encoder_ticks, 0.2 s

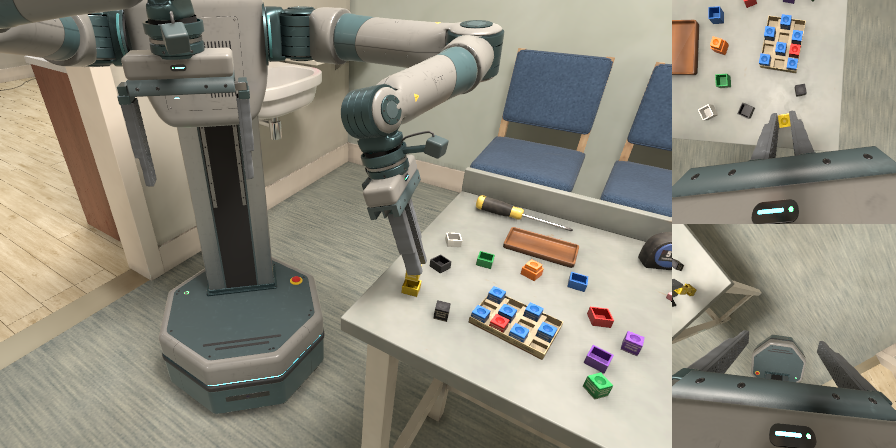R joints 104 11 -86 85 -77 98 -104, 602 29 228, 0 0 -100, 0 -100 0, 128. L joints 92 47 -97 102 71 -92 112, 659 355 63, 19 29 -94, 84 -55 0, 21. Torso joints 639. Camera 1201 121 498, -83 15 -53, 18 98 0
3229,2170,1069,3017,1171,3158,863,128,3097,2588,943,3209,2858,1005,3324,21,639

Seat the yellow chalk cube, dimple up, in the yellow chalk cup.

3227,2171,1068,3019,1169,3156,864,128,3088,2588,949,3209,2854,1005,3323,16,642
